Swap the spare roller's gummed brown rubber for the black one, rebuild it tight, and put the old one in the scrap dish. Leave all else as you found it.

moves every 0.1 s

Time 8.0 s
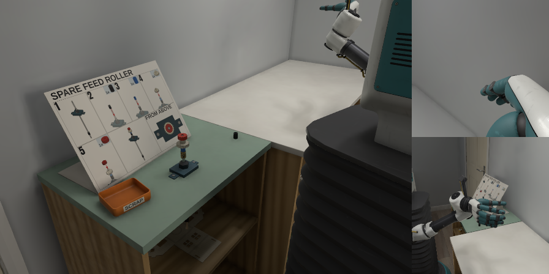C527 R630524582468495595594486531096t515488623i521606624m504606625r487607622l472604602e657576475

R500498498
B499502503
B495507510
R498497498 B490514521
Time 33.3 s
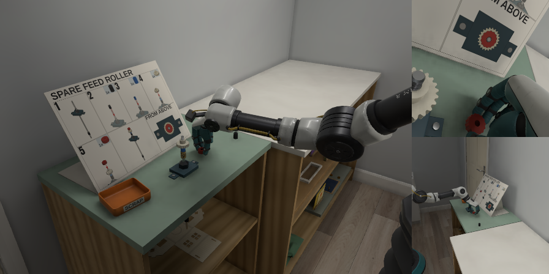C527 R497624469501600500448500586020t516530624i521566626m504563625r487559622l472561610e574575399

R501509498
R500503498
hold
hold
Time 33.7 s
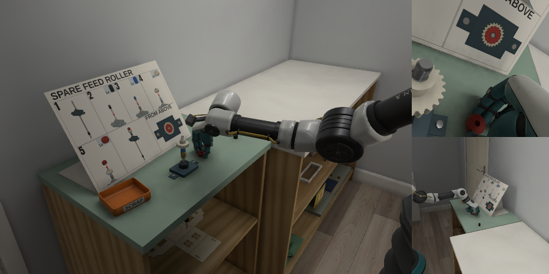C527 R497626469500600500448500586020t516530624i521566626m504563625r487559622l472561610e573575398

hold
Rt501508498i500494498m500498499
Rt500501500i500500501m500499500
Rt500498500i500502500m500502500r500502500l500502500
Rt500496500i500504500m500504500r500505500l500505500
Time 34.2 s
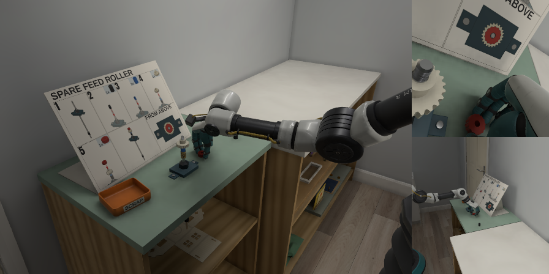C527 R497626469500600500448500586024t516527624i521568626m504564625r487560622l472562610e573575398

Rt500490500i500510499m500511500r500511500l499514500
Ri500510499m500510500r500515500l499514500
Ri500509499l500511499
Rt499498500i500502500
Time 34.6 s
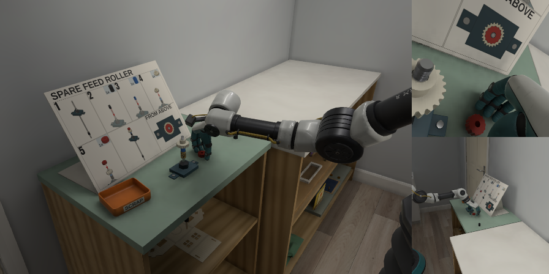C527 R497626469500600500448500586043t516519625i521578625m504575625r487575622l472577609e573575398

Ri500498500l501501500
hold
R501492499500500501500
R501481498i500499500
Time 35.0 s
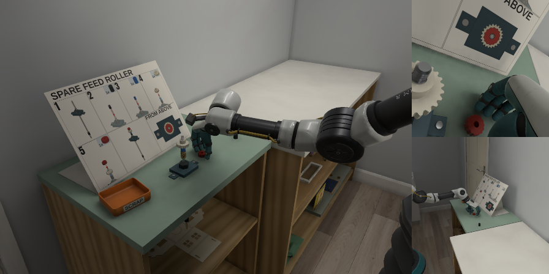C527 R497624469500600500448500586042t515518625i521576625m504575625r487576622l473577610e574575398

R501475496499503503500
R501477492499507507500
R501483491499507508500
R500489493499506507500
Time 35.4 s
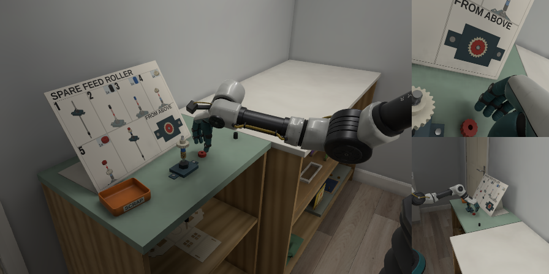C527 R496616467490600499456496590042t515518625i521575625m504575625r487576622l473577610e579577400

R500493496499504505500
hold
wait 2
Rt500499500i500501501m500499500
R501498498t500493501i499509502m500491496r500494498l500499500
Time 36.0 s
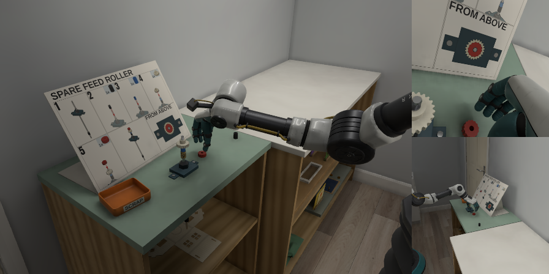C527 R496616466487599499458496591042t515518625i521575625m504575625r487576622l473577610e580577400

Rt500482501i497520501m501476480r501480487l503485496
Rt500474499i495526498m502470460r502465464l506466481
Rt500477497i495521496m502479461r502471455l506465463
Ri497511497m501494475r502486463l503480458
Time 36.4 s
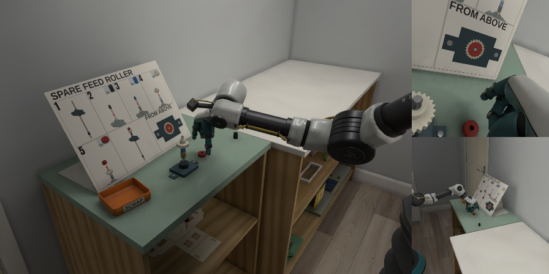C527 R496616466488599499458496591064t515494624i516602625m506544588r489542588l478544591e580578400

Rm501499490r501498482
Rm500499494l500500486
Rm500500495r500501495
hold
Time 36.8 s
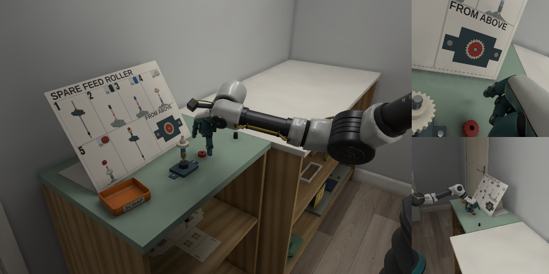C527 R496616466488599499458496591071t515488623i515606624m506543576r490540570l479539561e580578400

Rt500506502i500497501l500500499
R500496497500502502500t501518502i500489502
R500494494499505505500i500487501
R500493491499508509500t500512500i500486500
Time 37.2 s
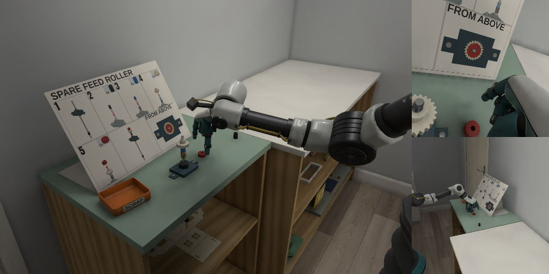C527 R495615465484599499461495592052t516503625i515595626m506544574r490540567l478539560e581578400

R501492488498511511500t500510500i500489500
R500490486498512513500t500506500i500487500
R500490486498512514500t500506500i500494500
R499491486498512513500i500495500
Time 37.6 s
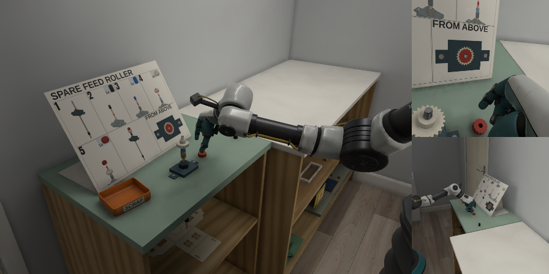C527 R495611460466594501479492597036t515512625i515581625m506544574r490540567l478539560e588582398

R499490486498512513500t500503500
R499490486498512514500t500499500i500498500
R500491486498512514500t500505499i500492499m500500499r500500498l500500499
R500491486498513513500t500501500i500498500m500499500r500500499
